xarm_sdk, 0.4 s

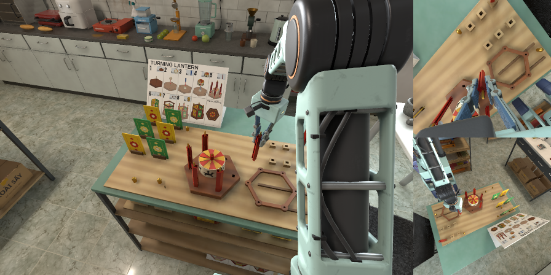R 548 94 189, 2 0 -100, -48 -88 -1, 17. Base. Camera -1 155 719, 68 17 -71, 25 -97 0
arm.set_servo_cartesian([548.5, 94.1, 189.3, -179.4, -1.0, -28.7])
arm.set_gripper_position(106)
base.move(0.0, 0.0, 0.0)

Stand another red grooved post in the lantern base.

arm.set_servo_cartesian([478.3, 157.7, 180.3, -179.9, -0.7, -1.4])
arm.set_gripper_position(52)
base.move(0.0, 0.1, 0.0)
